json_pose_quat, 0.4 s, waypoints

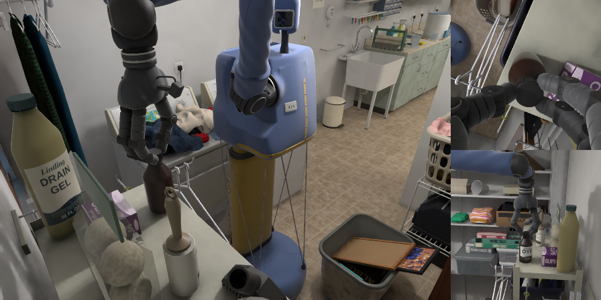R 449 -859 152, 1 -1 -100, 37 -93 2, 21, tips 0 -21 176, 15 22 177, -15 22 177. Camera 984 -1086 477, -68 53 -51, 63 78 -3
{"arm": {"position": [0.449, -0.859, 0.152], "rotation": [0.007, 0.982, 0.189, 0.003], "gripper": 0.021, "thumb": [0.000, -0.021, 0.176], "index": [0.015, 0.022, 0.177], "middle": [-0.015, 0.022, 0.177]}}

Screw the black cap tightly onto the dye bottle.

{"arm": {"position": [0.451, -0.860, 0.142], "rotation": [0.005, 0.976, -0.218, 0.005], "gripper": 0.006, "thumb": [0.000, 0.006, 0.163], "index": [0.015, 0.002, 0.170], "middle": [-0.015, 0.002, 0.170]}}
